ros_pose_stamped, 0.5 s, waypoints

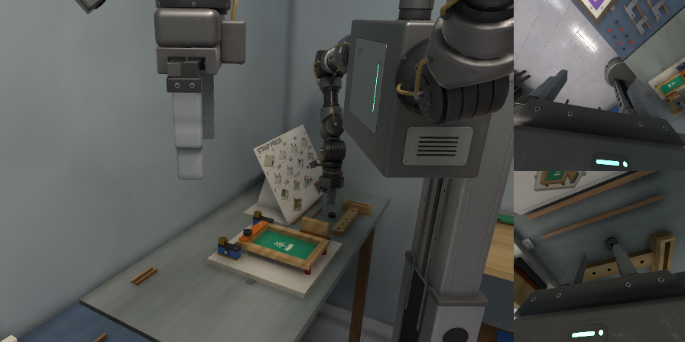R 78 -489 62, 0 0 -100, -58 -81 0, 50. L 427 477 587, 0 0 -100, 0 -100 0, 110. Base. Camera 381 856 703, -3 -93 -36, -100 2 2
right_pose: {position: {x: 0.0779, y: -0.4890, z: 0.0625}, orientation: {x: 0.952, y: -0.305, z: 0.000, w: 0.001}}
right_gripper: {position: 0.0500}
left_pose: {position: {x: 0.4272, y: 0.4773, z: 0.5867}, orientation: {x: 1.000, y: 0.000, z: 0.000, w: 0.001}}
left_gripper: {position: 0.1100}
base: {forward: 0.0000, left: 0.0000, turn_left: 0.000}

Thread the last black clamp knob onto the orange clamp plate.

right_pose: {position: {x: 0.0573, y: -0.5056, z: 0.0568}, orientation: {x: 0.963, y: -0.270, z: -0.001, w: 0.001}}
left_pose: {position: {x: 0.4275, y: 0.4771, z: 0.5866}, orientation: {x: 1.000, y: 0.000, z: 0.000, w: 0.000}}
base: {forward: 0.0001, left: -0.0001, turn_left: 0.000}
